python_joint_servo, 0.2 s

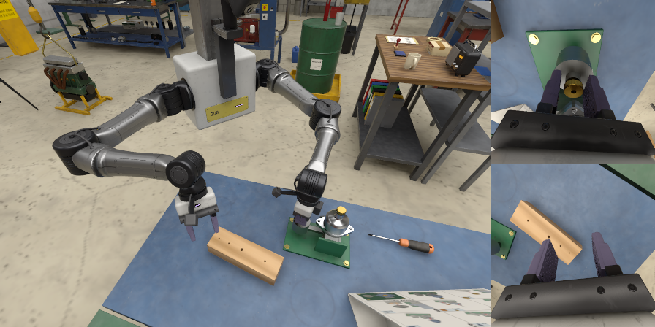R joints 98 58 -92 106 -106 80 59, 576 -329 252, 41 -7 -91, -17 -99 0, 51. L joints 84 7 -91 62 -94 85 -95, 622 -3 112, 0 0 -100, -49 87 0, 33. Torso joints 349. Base. Camera 909 -386 787, -63 36 -69, 51 86 -2
right.servo_j([1.710, 1.015, -1.606, 1.845, -1.845, 1.398, 1.026])
right.gripper.move(0.051)
left.servo_j([1.460, 0.115, -1.595, 1.080, -1.648, 1.489, -1.659])
left.gripper.move(0.033)
torso.move(0.349)
base.move(0.000, 0.000, 0.000)

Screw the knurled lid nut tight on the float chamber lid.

right.servo_j([1.708, 1.015, -1.607, 1.846, -1.847, 1.396, 1.027])
left.servo_j([1.447, 0.115, -1.573, 1.077, -1.670, 1.500, -1.191])
torso.move(0.350)
